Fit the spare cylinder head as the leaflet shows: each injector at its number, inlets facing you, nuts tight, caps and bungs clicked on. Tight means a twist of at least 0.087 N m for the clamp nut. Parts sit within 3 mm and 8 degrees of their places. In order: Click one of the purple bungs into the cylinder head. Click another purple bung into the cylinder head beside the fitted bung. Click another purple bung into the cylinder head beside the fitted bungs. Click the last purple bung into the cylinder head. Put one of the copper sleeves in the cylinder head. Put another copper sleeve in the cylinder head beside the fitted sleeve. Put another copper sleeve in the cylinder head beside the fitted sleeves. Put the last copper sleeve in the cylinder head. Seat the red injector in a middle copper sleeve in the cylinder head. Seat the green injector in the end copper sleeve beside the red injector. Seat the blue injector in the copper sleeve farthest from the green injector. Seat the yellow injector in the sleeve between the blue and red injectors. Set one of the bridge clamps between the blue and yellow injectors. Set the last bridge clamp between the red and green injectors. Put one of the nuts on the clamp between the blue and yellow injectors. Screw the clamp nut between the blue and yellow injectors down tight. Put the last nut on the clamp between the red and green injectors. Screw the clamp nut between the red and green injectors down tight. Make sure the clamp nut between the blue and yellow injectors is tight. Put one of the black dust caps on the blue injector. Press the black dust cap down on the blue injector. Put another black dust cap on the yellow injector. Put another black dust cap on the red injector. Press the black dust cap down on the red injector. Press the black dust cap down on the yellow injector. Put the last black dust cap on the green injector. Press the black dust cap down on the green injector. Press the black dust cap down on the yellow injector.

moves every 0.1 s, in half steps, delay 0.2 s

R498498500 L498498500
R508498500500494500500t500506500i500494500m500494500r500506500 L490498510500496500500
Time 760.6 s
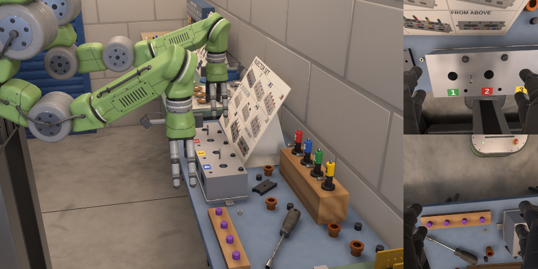C524 R487625482500600500489500599126t518426647i518574647m482574647r482426647e415590481 L511625587500600500512500401126t518574647i518426647m482426647r482574647e435579582

R527500500500486500500t500512500i500489500m500489500r500511500 L477498526500490500500
R542500505500478500500t500511500i500489500m500489500r500511500 L466498540500480500500e476514511
R550502511500474500500t500509499i500489499m500489499r500511499e529496502 L458498550500472500500e472522514
R539504518500472498500t500506500i500489500m500489500r500511500e523490501 L450498560500466500500e469524517
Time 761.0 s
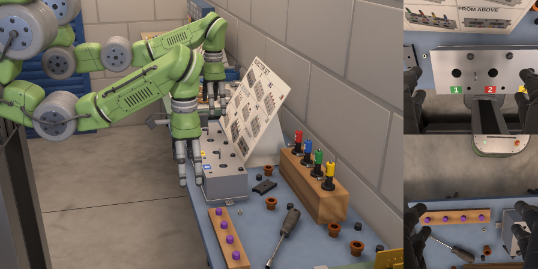C524 R491625482500600500482500598114t518435647i518565647m482565647r482435647e417590481 L508624591500600500517500401126t518574647i518426647m482426647r482574647e434579583

R518506527500474498500t500505500i500489500m500489500r500511500e511492502 L443496568500464500500e465520518
R500506529500472500500t500506500i500488500m500488500r500512500 L438496573500462502500e467518518
R490506529502470500500t500507500i500489500m500489500r500511500 L439496575500460502500
R483510534502470498500t500508500i500489500m500489500r500511500 L441498575500460502500
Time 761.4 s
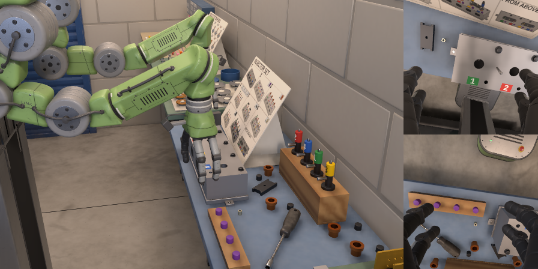C524 R498627487500600500463500593093t518443647i518552647m482552647r482448647e424587482 L498624604501600500541499409126t518574647i518426647m482426647r482574647e426584586

R477516544500470498500t500508500i500488500m500488500r500512500 L443496574500460502500
R474516551500470500500t500508500i500488500m500488500r500512500 L443496576500462502500
R475516553500470500500t500509500i500488500m500488500r500512500e493502504 L446498580500462502500e485510518
R475518553500470500500t500509500i500495500m500495500r500505500 L446498580500462502500
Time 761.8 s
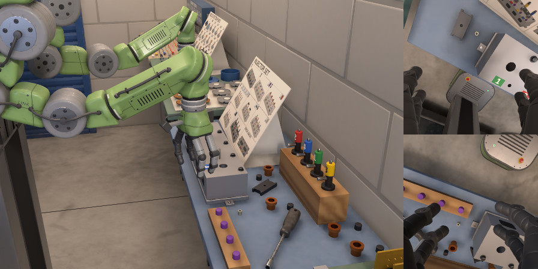C524 R493630496500600500440500580067t518454647i518537647m482537647r482463647e421589484 L484623622501600499568499427126t518574647i518426647m482426647r482574647e418585590

R475518553502468500500t500510500i500495500m500495500r500505500 L446496578502460502500
R474516551502468500500t500511500 L443494576502460502500
R472516551502470500500t500508499i500486497m500486497r500514497 L441496575500462500500
R472516551500470500500t500502500i500499500m500499500r500501500 L439496575500462500500
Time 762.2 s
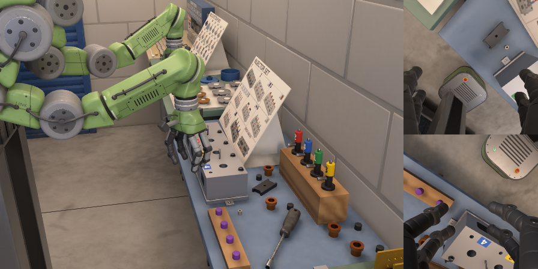C524 R489633507500600500425500567050t518464647i518531647m482531647r482469647e418590484 L474623637500600500584500446126t518574647i518426647m482426647r482574647e416587594

R474516551500470500500t500504499i500497499m500497499r500503499 L436496572502462502500
R477516546502472500500t500501500i500506501m500506501r500494501 L436496570502462502500
R480512539502476502500 L435498568502462502500
R485508526500484502500 L435496568502462502500
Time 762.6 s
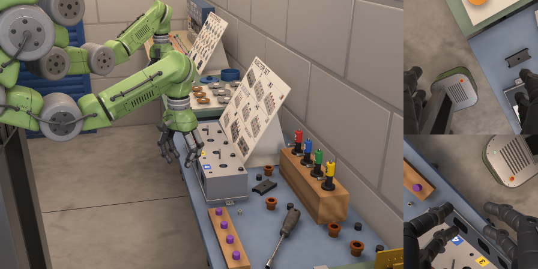C524 R483637519500600500411501546038t518471646i518526646m482526646r482474646e416593486 L459622655501600499597499476126t518574647i518426647m482426647r482574647e413586600

L435496566500462502500
L440494561500462500500
R499498496502500500500 L446496553502466500500
L457496546502472502500
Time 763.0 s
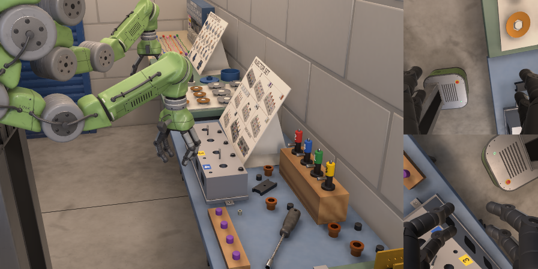C524 R482638522499600500408500540042t518471646i518529646m482529646r482471646e416593486 L447622668500600499600500500126t518574647i518426647m482426647r482574647e411586605

L466496538502480502500e495492522
L477496524502488500500
L488496509
hold
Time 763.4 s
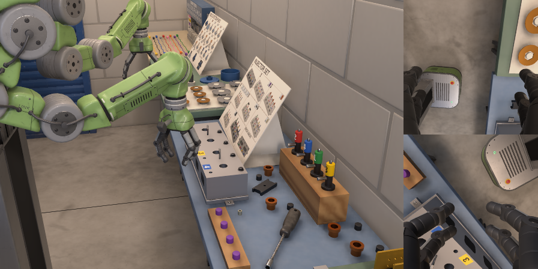C524 R482638522500600500408500540042t518471646i518529646m482529646r482471646e416593486 L439622678500600499598500520126t518574647i518426647m482426647r482574647e409584611

hold
hold
hold
hold
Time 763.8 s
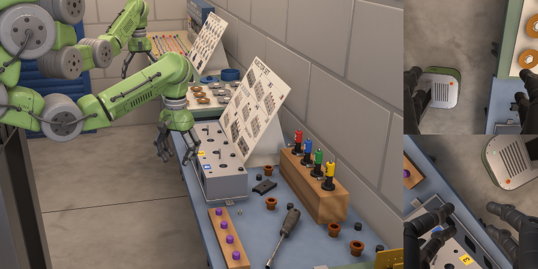C524 R482638522500600500408500540042t518471646i518529646m482529646r482471646e416593486 L438621678500600500598500520126t518574647i518426647m482426647r482574647e409585611

Re503530503 L497498497
R497498497
hold
hold
hold
